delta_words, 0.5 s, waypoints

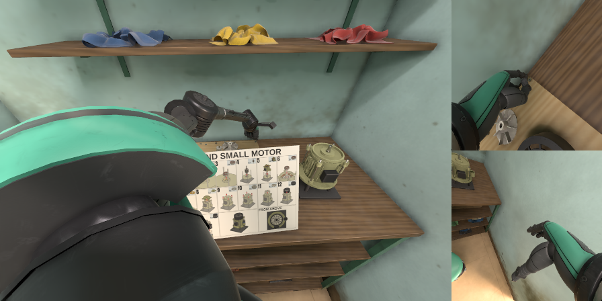R 420 105 -261, 0 100 0, 76 0 66, 96, tips 15 -12 123, 21 106 124, 4 106 125, -13 107 122, -28 104 102. L 145 533 720, -1 100 -2, -30 -2 -95, 0, tips 33 -78 94, 29 -110 121, 5 -40 64, -10 -38 59, -22 -37 55. Base. Head 57 39. Camera 586, 0 63 77, 100 1 0

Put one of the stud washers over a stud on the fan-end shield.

R right 0 L left 2 down 5 away 4 tipaway 0t500500500m500500500r500501500l500500500 B500500500 E500500
